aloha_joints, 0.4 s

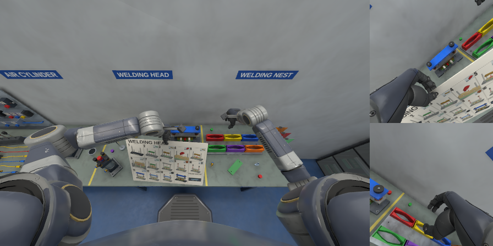R joints 66 43 -81 100 28 -70 26, 518 -253 244, 0 0 -100, 100 0 0, 38, tips 15 20 124, 24 74 125, 6 73 125, -10 40 66, -22 39 60. L joints 41 66 -99 115 45 -85 71, 389 93 264, -27 2 -96, -96 8 27, 0, tips 15 -43 124, 24 -55 126, 7 -56 125, -9 -40 59, -21 -40 54. Torso joints 771. Base. Head 0 54. Camera 107 -1 822, 58 0 -81, 0 -100 0
[0.720, 1.157, -1.722, 2.005, 0.785, -1.489, 1.234, 0.00, 0.015, -0.043, 0.124, 0.024, -0.055, 0.126, 0.007, -0.056, 0.125, -0.009, -0.040, 0.059, -0.021, -0.040, 0.054, 1.144, 0.745, -1.416, 1.746, 0.485, -1.215, 0.458, 0.40, 0.015, 0.020, 0.124, 0.024, 0.074, 0.125, 0.006, 0.073, 0.125, -0.010, 0.040, 0.066, -0.022, 0.039, 0.060, 0.771, 0.000, 0.000, 0.000, 0.000, 0.950]

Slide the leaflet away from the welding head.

[0.754, 1.147, -1.762, 2.076, 0.765, -1.487, 1.216, 0.00, 0.017, -0.063, 0.116, 0.022, -0.044, 0.121, 0.006, -0.046, 0.120, -0.010, -0.042, 0.056, -0.021, -0.041, 0.052, 1.144, 0.745, -1.416, 1.747, 0.485, -1.216, 0.458, 0.40, 0.015, 0.020, 0.124, 0.024, 0.074, 0.125, 0.006, 0.073, 0.125, -0.010, 0.040, 0.066, -0.021, 0.039, 0.059, 0.771, 0.000, 0.000, 0.000, 0.000, 0.949]
